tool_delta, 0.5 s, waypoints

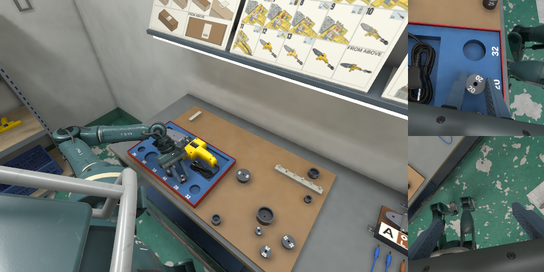R 208 402 -125, 0 100 0, 29 0 -96, 110. L -114 697 470, 37 81 -45, -77 0 -64, 29. Base. Camera 1561, -3 71 71, 100 4 0

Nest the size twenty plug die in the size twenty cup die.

L498500502500500500489 B500500500
